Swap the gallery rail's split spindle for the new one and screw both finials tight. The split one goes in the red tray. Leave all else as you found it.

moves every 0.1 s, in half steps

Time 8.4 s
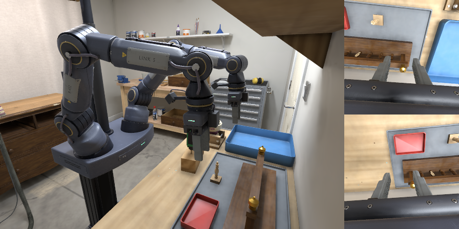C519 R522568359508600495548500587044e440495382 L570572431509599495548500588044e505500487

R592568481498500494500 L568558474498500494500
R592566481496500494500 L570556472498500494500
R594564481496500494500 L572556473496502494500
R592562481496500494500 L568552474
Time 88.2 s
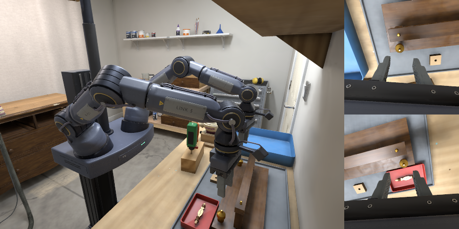C519 R538598360503600499438501421044e460521372 L577599431500600499436500423045e512517470

R488510496504496508500 L498498512504486498500
R494504500502498504500
hold
hold
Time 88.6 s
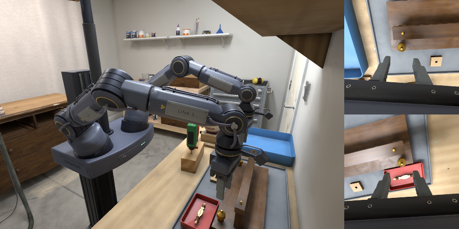C519 R537599360500600500440500420044e461523371 L577599432501600501439501420045e512516470

hold
L498498502
hold
L500498502
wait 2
L498498502
hold
R496500500 L498500502
R496516500 L498516502
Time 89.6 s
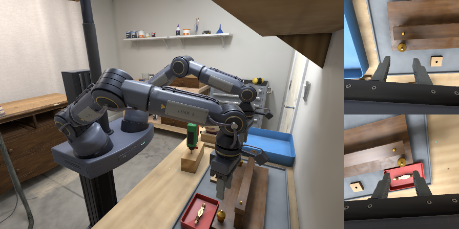C519 R537599360500600500439500420044e461523371 L577599432501600501439501421045e512516470

R496536500 L498538502
R498562502 L498562500498500502500
R498578502 L498578500
R498582502 L498582502
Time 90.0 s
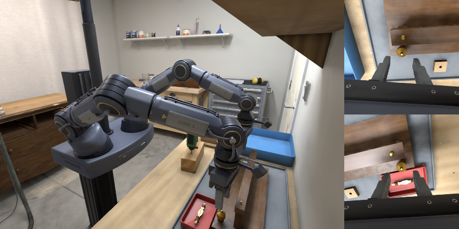C519 R537611360500600500439500420044e463528370 L577611432500600500439500421045e515521468

R498570500 L496572500
R496556502 L496556502
R496538502 L498538500
R498518502 L498518500
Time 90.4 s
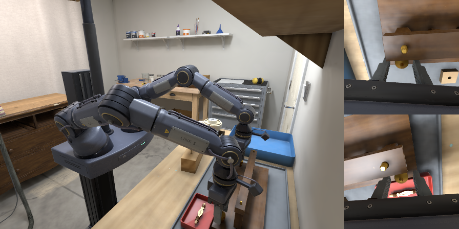C519 R537623360500600500439500420044e465533369 L577623432500600500439500421045e517527466

R498504500
L498500502
R498498502500500500474 L498498502500500500474
hold
R498498502
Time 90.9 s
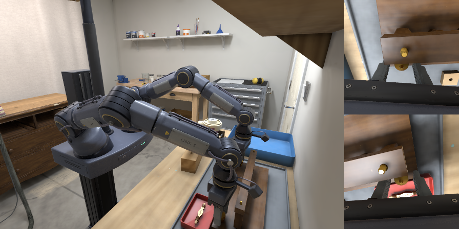C519 R537624360500600500439500420044e465534369 L577624432500600500439500421045e517528466

hold
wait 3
L498498502500500500491
R498498500500500500491
hold
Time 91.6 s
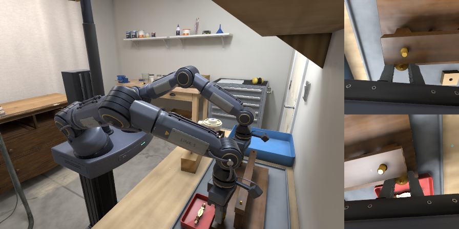C519 R537624360500600500439500420025e465534369 L577624432500600500439500421025e517528466

R498498502
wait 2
R498478502 L498478500
R498454502 L498454500
R498424502 L498424502
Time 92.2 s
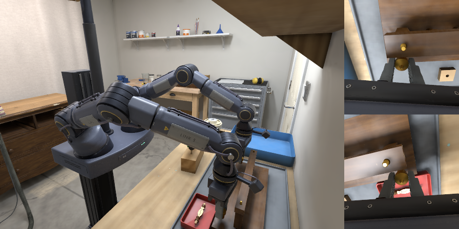C519 R537620360500600500439500420025e464532369 L577620432500600500439500421025e516525467

R498408502500504500500 L498408502500502500500
R502396500500512500500 L500398500500512500500
R508400496500520500500 L506400496500520500500
R532420486500522500500 L528420482500522500500
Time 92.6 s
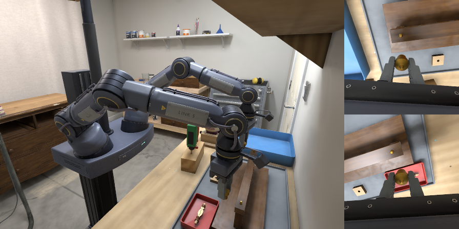C519 R538598359500600500432500427025e461524372 L578598431500600500432500427025e513518469

R552448478500518500500 L546448468500518500500
R554476478500512500500 L548478466500512500500
R540490484498508500500 L536490476500508500500
R518494494 L516496488
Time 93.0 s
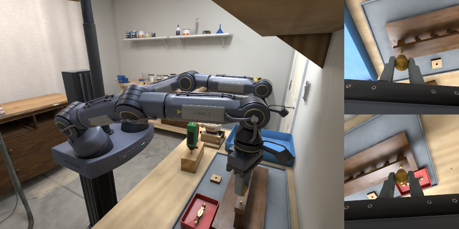C519 R548593355500600500426500433025e472535379 L588593425500600500426500433025e519533466

hold
hold
hold
R496500500
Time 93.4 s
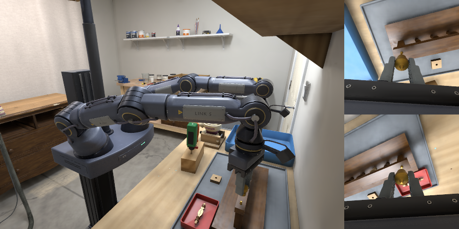C519 R548593355500600500426500433025e473537380 L588593425500600500426500433025e520536465

hold
L494500504
L492500504
hold
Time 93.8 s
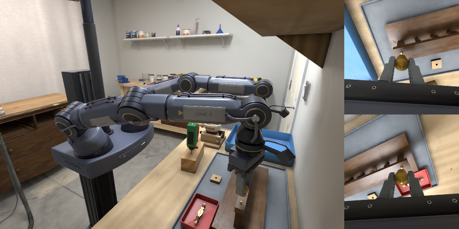C519 R548593355500600500426500433025e474537380 L587594425500600500426500433025e520535465

hold
hold
R496512504 L498510504
R496524504 L498522504
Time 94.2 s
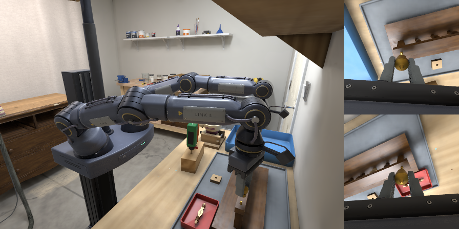C519 R548595355500600500426500433025e473537380 L588595425500600500426500433025e520535465

R496528502 L498526502
R496522502 L498522502
R494514504 L498512502
R496504502 L496504502
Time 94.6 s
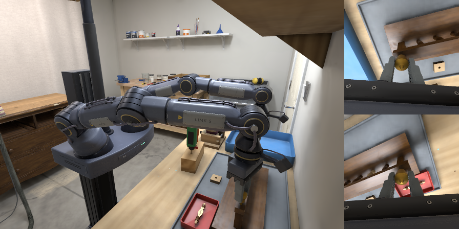C519 R548599355500600500426500433025e473537379 L588599425500600500426500433025e520536465

hold
hold
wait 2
R494498502 L496496502
hold
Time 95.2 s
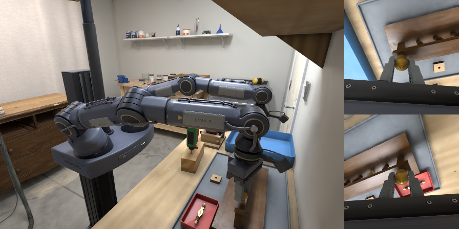C519 R548599355500600500426500433025e473537379 L588599425500600500426500433025e520537465

R494498502
hold
hold
hold
R498502502 L496502504
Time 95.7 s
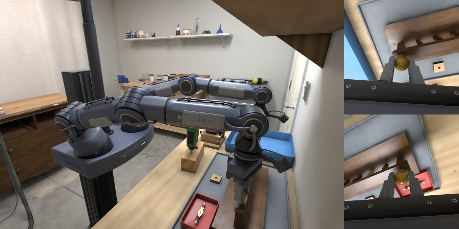C519 R548599355500600500426500433025e473537378 L588599425500600500426500433025e520537465

R498504500 L494506504
R498508500 L494510502
R498508500500508500500 L496510502500508498500
R496506502500544500500 L496506502500544500500
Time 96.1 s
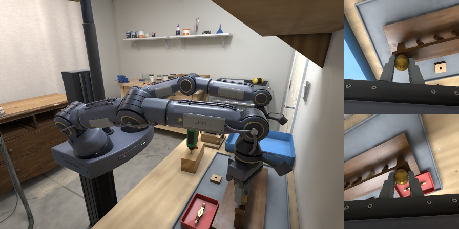C519 R548601355500600500423500436025e473538379 L588601425500600500423500436025e520536465

R496500502500584498500 L496500502500584500500
R496500502500606498500 L496500502500606500500
R496500502502612500500 L496500502500612500500
R496500502502614500500 L496500502500612500500
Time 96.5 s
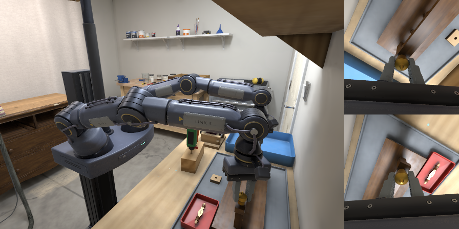C519 R549601355500600500400500495025e473538379 L588601425500600500400500496025e521536466

R496500502500612498500 L496500502500610500500
R494500502500612500500 L496500502500612500500
R494502502500610500500 L494500502500610500500
R496502502500612500500 L494500502500612500500
